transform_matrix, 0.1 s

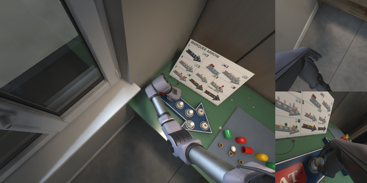R 438 -321 887, 0 0 -100, -41 -91 0, 19, tips 9 31 123, 22 66 125, 5 63 124, -12 43 56, -28 40 51. L -168 256 660, -79 -9 -61, -61 -3 79, 96, tips 15 12 123, 26 -105 124, 5 -106 125, -16 -106 122, -40 -102 103. Base. Camera 214 -15 1733, 35 -10 -93, -27 -96 0
right matrix: 0.910 -0.414 -0.004 0.438 -0.414 -0.910 -0.002 -0.321 -0.003 0.004 -1.000 0.887; gripper: 0.019; thumb: 0.009 0.031 0.123; index: 0.022 0.066 0.125; middle: 0.005 0.063 0.124; ring: -0.012 0.043 0.056; little: -0.028 0.040 0.051
left matrix: 0.096 -0.606 -0.789 -0.168 -0.995 -0.034 -0.094 0.256 0.030 0.794 -0.607 0.660; gripper: 0.096; thumb: 0.015 0.012 0.123; index: 0.026 -0.105 0.124; middle: 0.005 -0.106 0.125; ring: -0.016 -0.106 0.122; little: -0.040 -0.102 0.103
base: 0.000 0.000 0.000

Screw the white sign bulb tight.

right matrix: 0.910 -0.415 -0.003 0.440 -0.415 -0.910 -0.003 -0.321 -0.001 0.004 -1.000 0.888; gripper: 0.028; thumb: 0.011 0.024 0.123; index: 0.023 0.071 0.125; middle: 0.005 0.069 0.125; ring: -0.012 0.042 0.058; little: -0.028 0.039 0.052
left matrix: 0.092 -0.606 -0.790 -0.168 -0.995 -0.033 -0.091 0.256 0.030 0.794 -0.607 0.660
